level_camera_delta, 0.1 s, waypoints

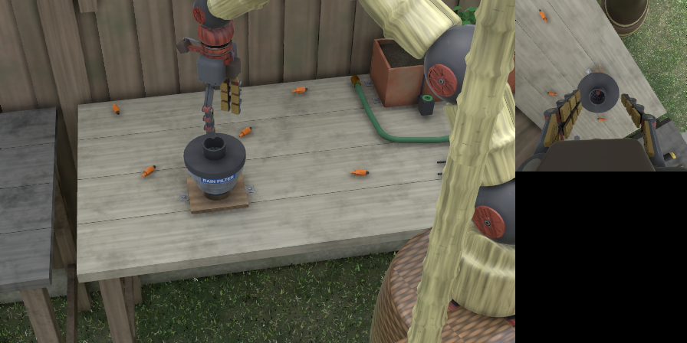R -88 1058 1301, 1 100 0, -42 0 -91, 84. Camera 1316, 0 68 73, 100 1 0

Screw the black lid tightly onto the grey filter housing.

done
